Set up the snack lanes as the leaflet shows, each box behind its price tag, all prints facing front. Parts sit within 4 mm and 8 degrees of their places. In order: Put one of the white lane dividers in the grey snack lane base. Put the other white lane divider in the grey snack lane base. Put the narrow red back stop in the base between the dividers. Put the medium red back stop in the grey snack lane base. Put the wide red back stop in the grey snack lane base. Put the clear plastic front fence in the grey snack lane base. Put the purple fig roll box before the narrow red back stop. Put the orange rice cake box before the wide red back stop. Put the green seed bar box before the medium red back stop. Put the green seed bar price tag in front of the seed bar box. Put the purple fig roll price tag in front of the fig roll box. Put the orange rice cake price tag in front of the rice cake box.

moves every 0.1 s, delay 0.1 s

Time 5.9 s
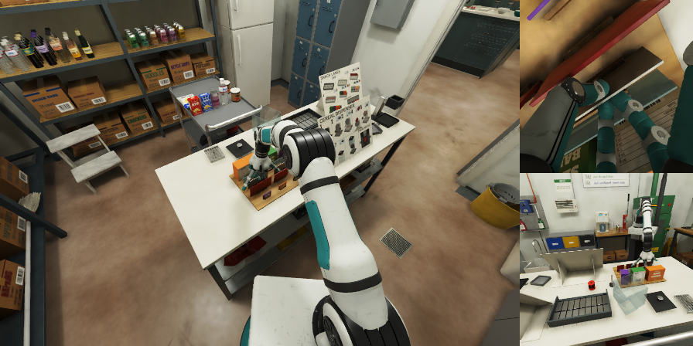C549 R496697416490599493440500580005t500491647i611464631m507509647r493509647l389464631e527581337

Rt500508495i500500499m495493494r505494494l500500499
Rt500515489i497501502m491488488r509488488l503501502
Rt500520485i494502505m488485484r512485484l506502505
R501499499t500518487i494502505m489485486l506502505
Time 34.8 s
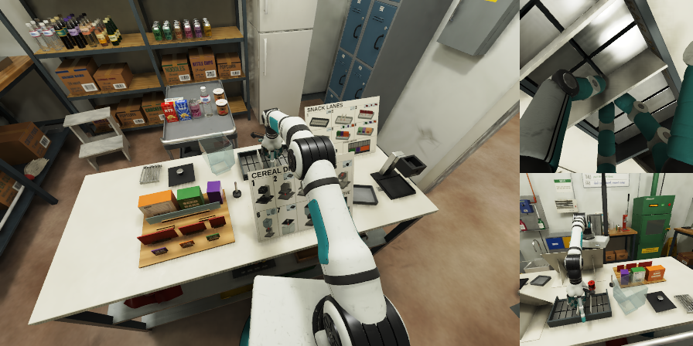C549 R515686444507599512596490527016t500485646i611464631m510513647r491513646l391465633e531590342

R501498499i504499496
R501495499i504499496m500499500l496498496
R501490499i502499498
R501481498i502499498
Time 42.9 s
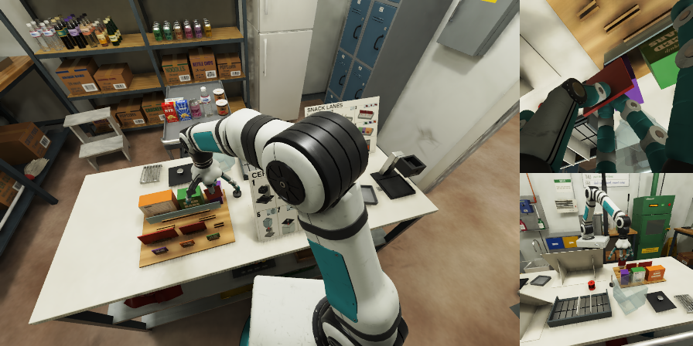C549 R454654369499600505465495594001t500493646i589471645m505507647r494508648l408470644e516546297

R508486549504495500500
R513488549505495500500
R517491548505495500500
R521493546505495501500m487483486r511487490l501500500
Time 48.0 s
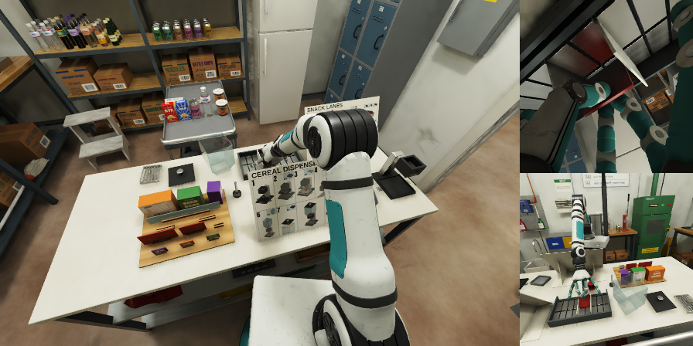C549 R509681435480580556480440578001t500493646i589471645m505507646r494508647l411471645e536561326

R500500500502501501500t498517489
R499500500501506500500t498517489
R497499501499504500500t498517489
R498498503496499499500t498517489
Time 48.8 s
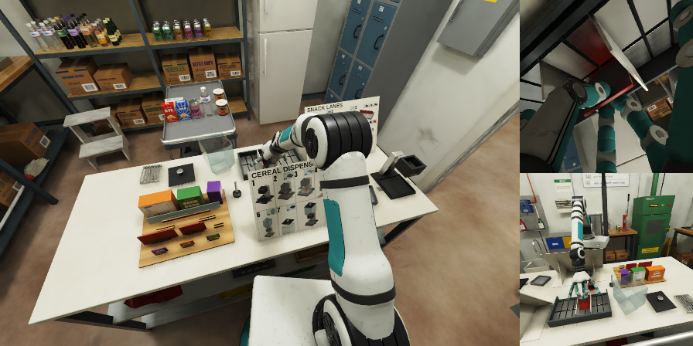C549 R508681437480584551477446581001t500493646i589471645m506507646r494508647l411471645e536564328

R498499508484503495500t499517489
R498500510483501495500t499517488
R498502510482499495500t499517488m487481484
R498504509482499495500t499518488
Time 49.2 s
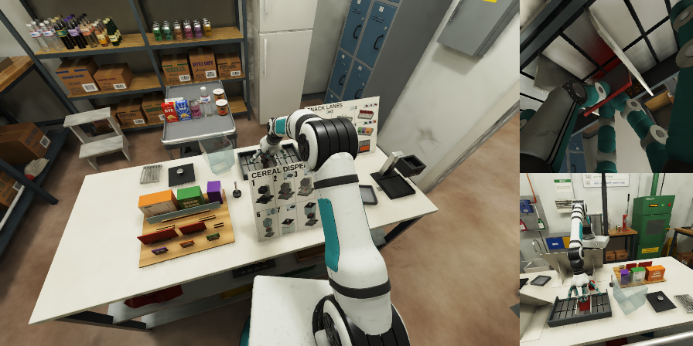C549 R507681441487594531477467591001t500493646i589471645m506506646r495508647l411471645e534572334

R499505505488500497500t499518488
R500506501495500499500t499518488m487483485r510485488
R500507498
R500507498
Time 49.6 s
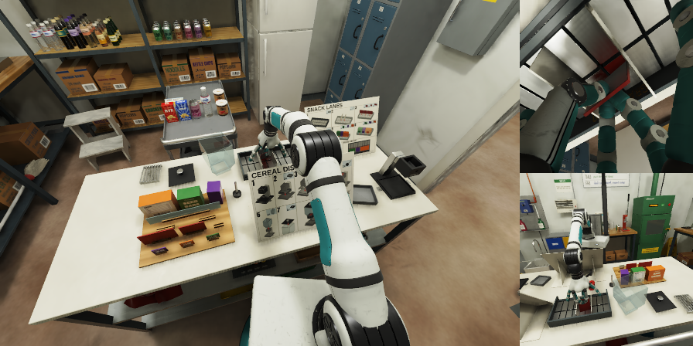C549 R507680443492599515475484596001t500492646i589471645m507505645r496507646l411471645e532584340

hold
R500504498
R500501498t499519487m486484486
R500495498
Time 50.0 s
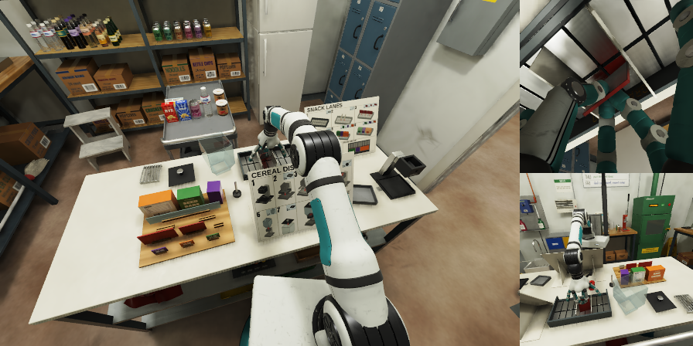C549 R507680443492599515475484596001t500491647i589471645m506505645r495507646l411471645e532584340

R500489498
R501487498
R501489498
R501494499
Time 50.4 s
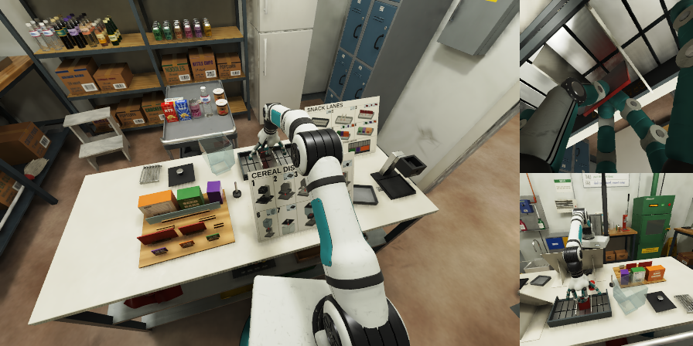C549 R507677442492599514475484596001t500491646i589471645m506505645r495507646l411471645e532582339

hold
hold
hold
Rt499520487m486485487
hold
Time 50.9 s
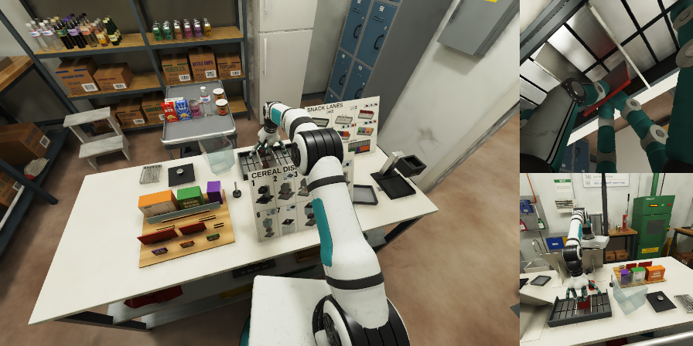C549 R507676442492599514475484596001t500491646i589471645m506505645r495507646l411471645e532582339

Re499500502
Re499498503
Re499497503
Re499496503
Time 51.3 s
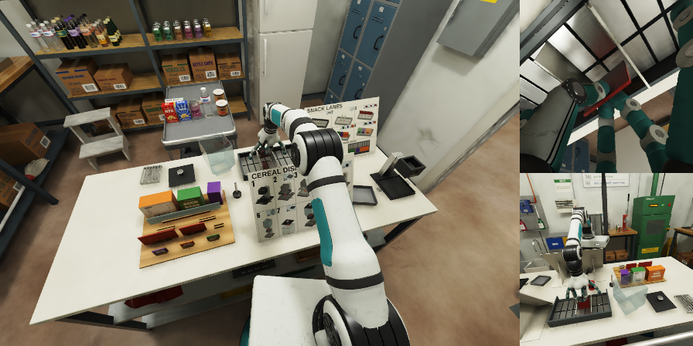C549 R507677442492599514475484596001t500492647i589471645m506505646r495507646l411471645e532582339

R501500499e499495504
Re499494504
Re499493504
Rt499519487m486486487r512485488e499492505
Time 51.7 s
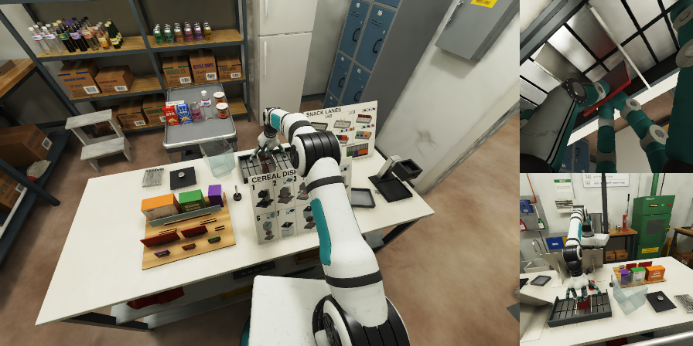C549 R507684442492599514475484596001t500492647i589471645m506505646r495507646l411471645e532585341

Re499492505
Re499492505
Re499493505
Re499493505
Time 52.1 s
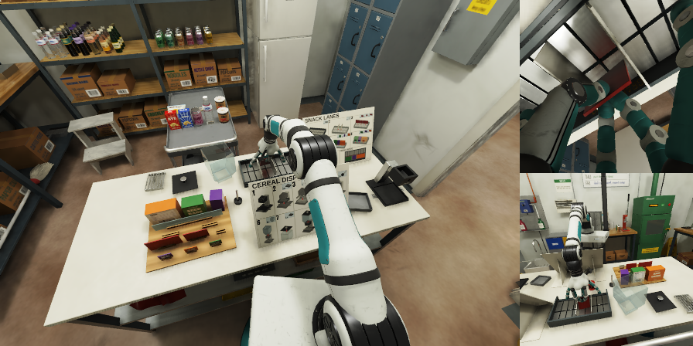C549 R507693442492599514475485596001t500492646i589471645m506505646r495507647l411471645e531589342

Re499493505
Re499493504
Rt499519487m487487488r512484487e499495504
Re499495504
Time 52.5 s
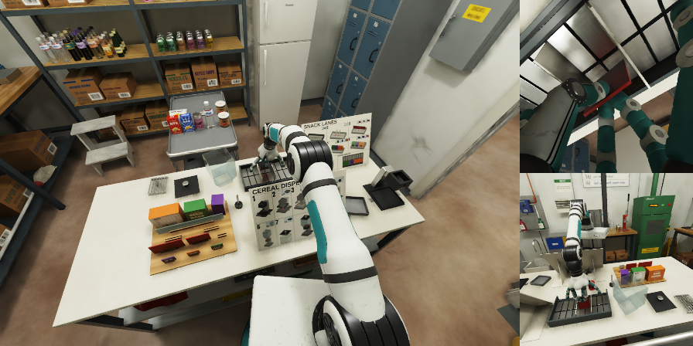C549 R507702442492599514475485596001t500492646i589471645m506505646r495507647l411471645e531595344

Re499496503
R501498498e499497503
Re499498502
Rt499519487r513484486e499498502
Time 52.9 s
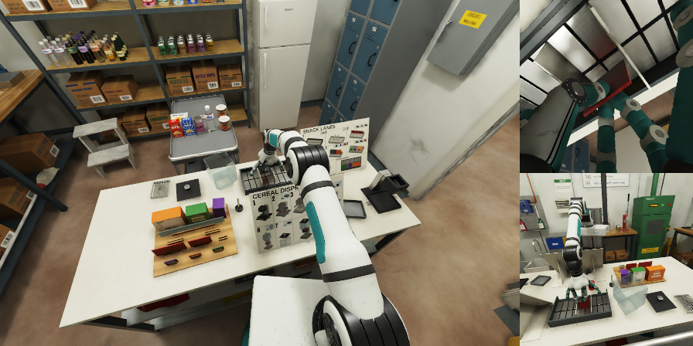C549 R507710442492599514475485596001t500492646i589471645m506505646r495507647l411471645e531600345

Re499499502
R501498499
hold
hold
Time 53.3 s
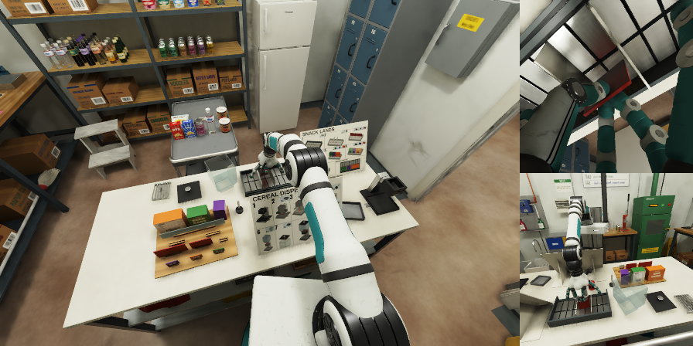C549 R507713442492599514475484596001t500492646i589471645m506505646r495507647l411471645e531602346

hold
Rt499519487m486488489r513484485
hold
hold
R501498497501500500500
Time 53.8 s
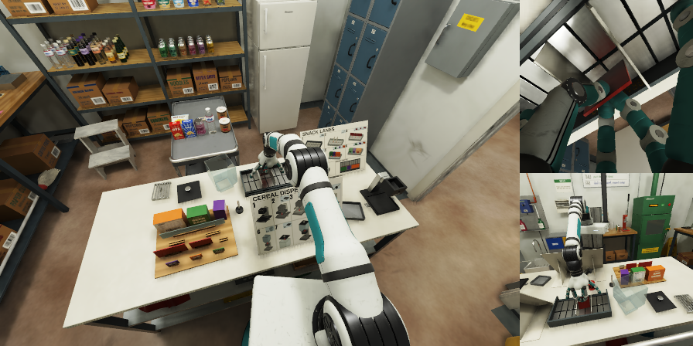C549 R507713442492599514475484596001t500492646i589471645m506506646r495507646l411471645e531602346

R502498495502499500500
R503498492504497501500
R504498488506497501500
R505498487507497501500
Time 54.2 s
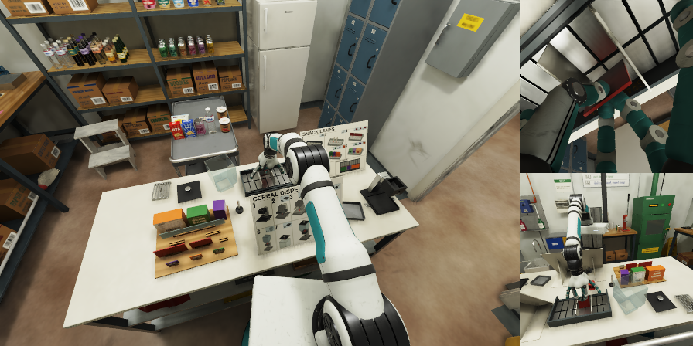C549 R507713441491598517473481594001t500492646i589471645m506506646r495507646l411471645e531598344

R504497487507496501500
R504498490505497501500
R503499493503499501500t499519487m486488489r514483485
R502501495503503502500
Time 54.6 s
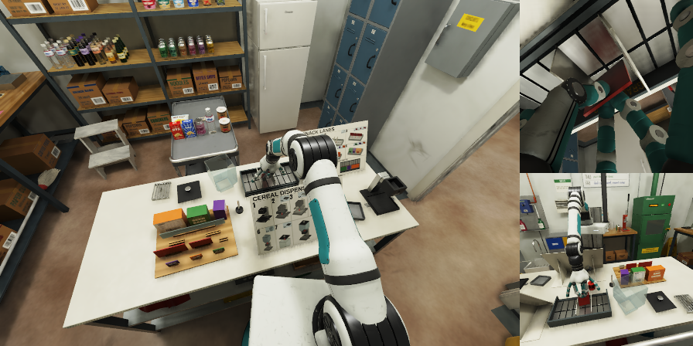C549 R508712436489596526469472591001t500492646i589471645m506506646r495507646l411471645e532589342

R502504496504507504500
R502505496504509506500
R502504496504508506500
R502502497503505503500
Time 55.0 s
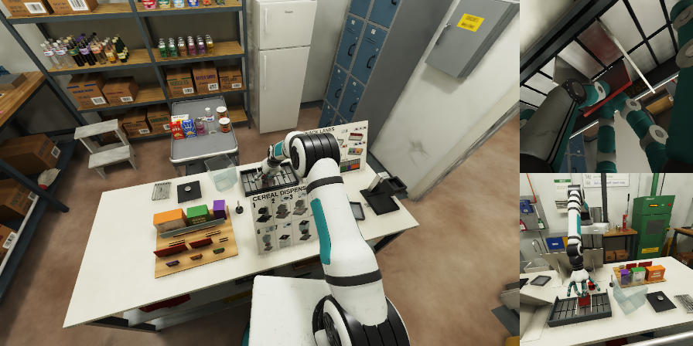C549 R509715435485593533480465592001t500492646i589471645m506506646r495507646l411471645e533586341

R501500498501502501500
hold
hold
R501500499502500501500
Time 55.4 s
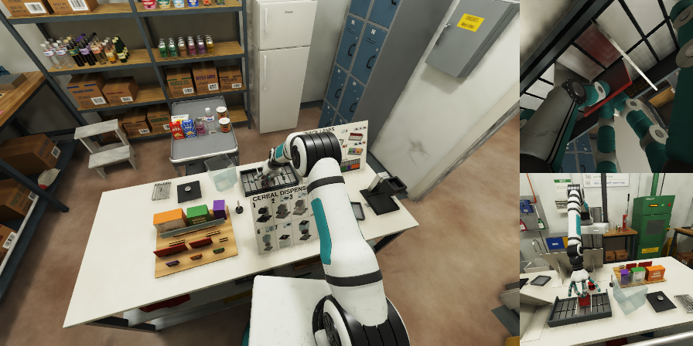C549 R509715435485592535484463591001t500492646i589471645m506506646r495507646l411471645e533586341

R501501498505500501500t499519488m486489490r515483484
R501502498506499501500
R500502498505499501500
R501503499503500501500t499519487m485489488r510485489
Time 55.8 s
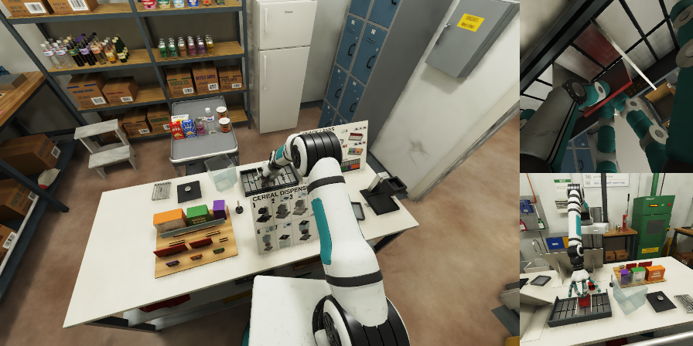C549 R509716435483590540484458589001t500492646i589471645m506506647r495507647l411471645e533585341

R501503499
R502503500501498500500
R502502501502497501500
R500501500502502501500
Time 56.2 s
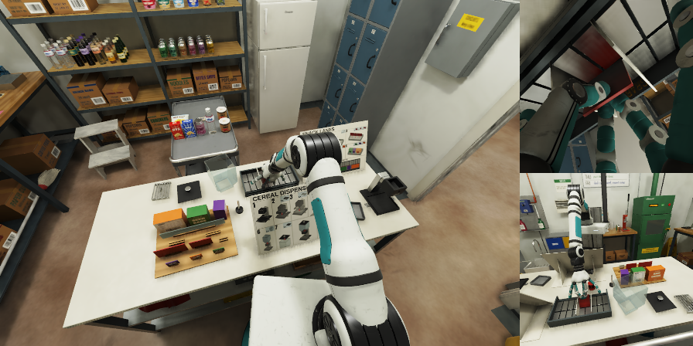C549 R509718435482589542482455587001t500493646i589471645m505507646r494507647l411471645e534586341

R498502501500506500500
R498500504495501499500
R499499507490495498500
R499500509486497496500t499518487r512485487
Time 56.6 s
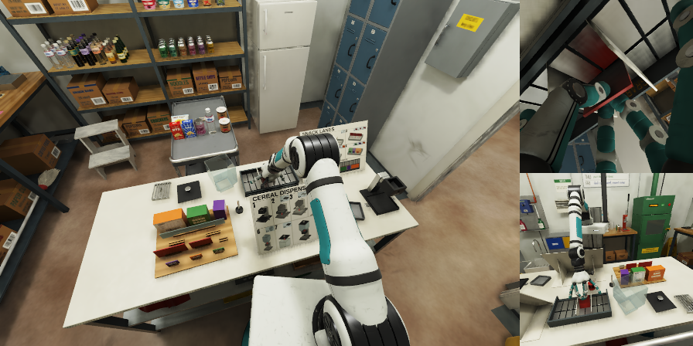C549 R508718437483589541485456589001t500493646i589471645m505507646r494507647l411471645e533588342

R498501509483502495500t499518488m487487489
R498503509483502495500t499518488
R498505508484500496500t499517488
R499507506486500496500t499517488
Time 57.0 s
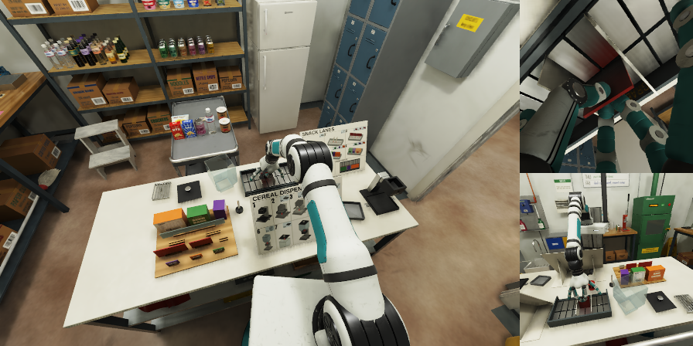C549 R507717441489598518482481596001t500493646i589471645m505507646r494507647l411471645e531603347

R500508503489500497500t499517489
R500509502491500498500t500517488m489485488r511485488
R500509501492500498500
R501509498494500498500
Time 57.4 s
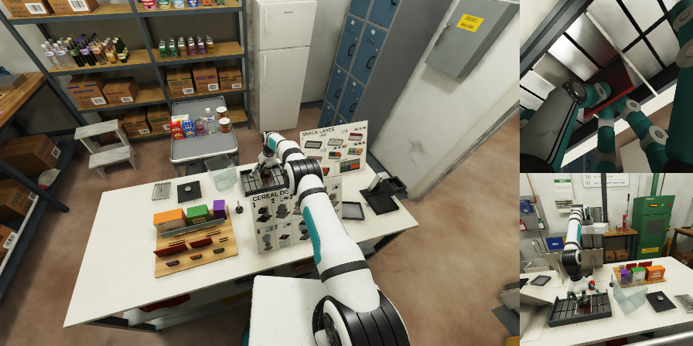C549 R506717444493600503481496598001t500494645i589471645m505507646r494508647l411471645e530623348

hold
R502509494
hold
hold
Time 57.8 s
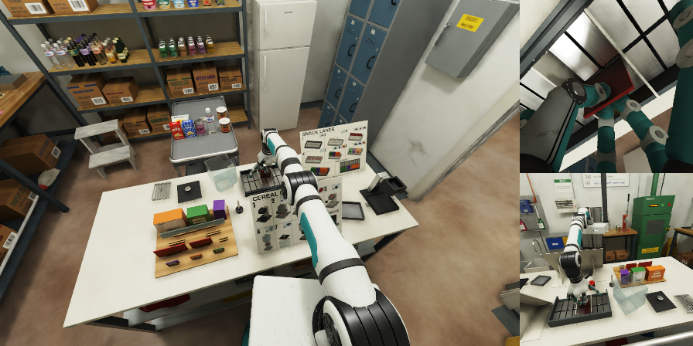C549 R506717444495600500481499598000t500494645i589471645m505507646r494508647l411471645e530627348

hold
R501506495
R502502495
R502495495
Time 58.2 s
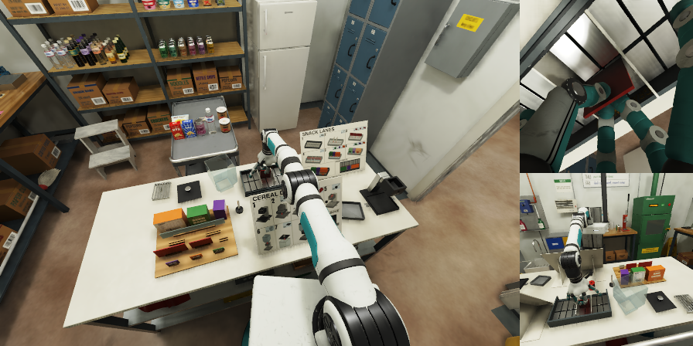C549 R506717444495600500481499598001t500493645i589471645m505507646r494508647l411471645e530625348

R501488496
R501485498
R502487498
R502493497
